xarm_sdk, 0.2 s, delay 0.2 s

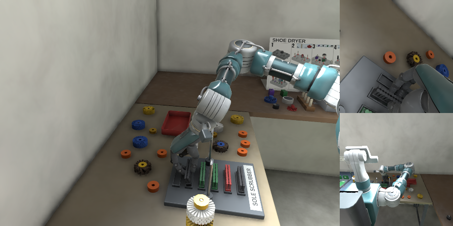R 519 -4 58, -24 -3 -97, 97 -6 -23, 11, tips 15 35 124, 24 61 125, 6 61 125, -10 43 56, -22 42 51. Base. Camera 501 574 538, 12 -88 -45, -99 -14 1
arm.set_servo_cartesian([518.8, -4.0, 57.7, -166.4, 2.4, 87.0])
arm.set_gripper_position(99)
arm.move_thumb(15.1, 35.0, 124.3)
arm.move_index(24.3, 61.0, 125.5)
arm.move_middle(5.9, 61.4, 124.9)
arm.move_ring(-10.3, 43.0, 55.9)
arm.move_little(-22.0, 41.7, 50.8)
base.move(0.0, 0.0, 0.0)

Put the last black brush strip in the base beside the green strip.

arm.set_servo_cartesian([521.1, -5.6, 54.9, -168.8, 0.6, 87.0])
arm.set_gripper_position(0)
arm.move_thumb(18.0, 50.1, 119.2)
arm.move_index(22.9, 53.3, 123.1)
arm.move_middle(6.2, 54.8, 122.4)
arm.move_ring(-10.6, 42.5, 55.6)
arm.move_little(-21.6, 41.7, 50.7)
